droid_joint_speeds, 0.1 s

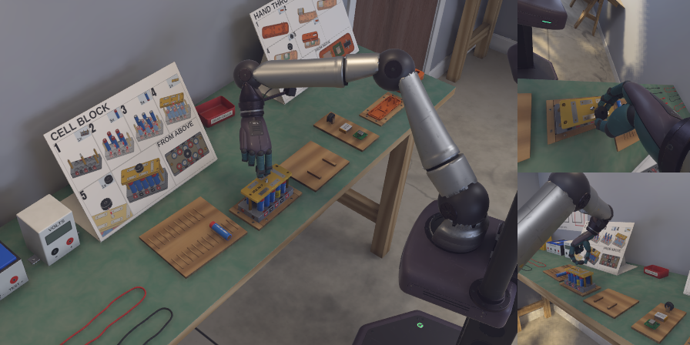R joints 25 50 48 63 -1 94 -112, 555 71 118, 0 0 -100, -60 80 0, 22, tips 14 28 124, 23 65 125, 6 65 124, -10 43 56, -22 42 51. Torso joints 593. Base. Camera 24 1193 1235, 32 -67 -68, -89 -45 2

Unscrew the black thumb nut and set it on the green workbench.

[0.11, -0.11, -0.24, 0.09, 0.33, -0.85, 0.98, 0.93, 0.000, 0.000, 0.000, 0.000, 0.000, 0.000, 0.000, 0.010, 0.002, 0.000, 0.000, 0.000, 0.000, 0.000, 0.000, 0.000, 0.000, 0.000, 0.00]
